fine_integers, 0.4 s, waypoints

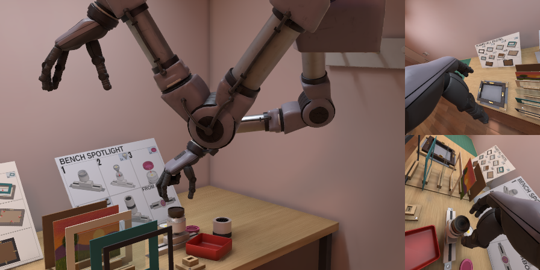R 387 -359 158, 0 0 -100, 93 36 0, 60, tips 15 10 124, 24 84 126, 5 84 125, -11 40 66, -27 38 59. L 511 94 534, 0 0 -100, -100 0 0, 96, tips 15 12 123, 26 -105 124, 5 -106 125, -16 -106 122, -40 -102 103. Base. Camera 119 1151 632, 12 -97 -19, -99 -13 -1
38681,-35942,15799,17738,25898,31,5952,1478,977,12448,2388,8424,12563,500,8434,12525,-1130,4003,6578,-2708,3773,5914,51081,9360,53358,-22209,22208,10,9600,1502,1196,12310,2592,-10541,12444,500,-10617,12530,-1611,-10632,12169,-3972,-10201,10319,0,0,0

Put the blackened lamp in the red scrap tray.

39031,-34586,15099,17479,26083,-1,5990,1487,971,12447,2364,8369,12562,500,8378,12529,-1141,4001,6588,-2735,3753,5843,51069,9328,53352,-22206,22220,0,9600,1500,1194,12310,2592,-10540,12445,500,-10616,12531,-1611,-10632,12169,-3972,-10201,10319,3,-2,0
